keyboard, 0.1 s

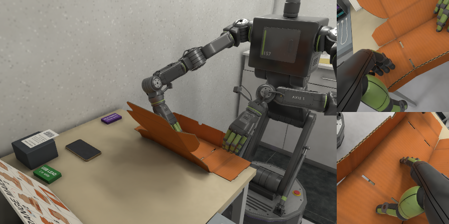R -25 586 974, -20 97 13, 75 24 -62, 96, tips 24 15 126, 24 135 106, 4 152 103, -17 135 107, -38 123 85. L 235 562 853, -15 98 14, 70 0 71, 68, tips 15 -5 124, 21 -88 125, 4 -88 125, -12 -89 121, -27 -90 109. Base. Camera 1402, -1 44 90, 100 2 0

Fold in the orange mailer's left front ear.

L> f1 x1
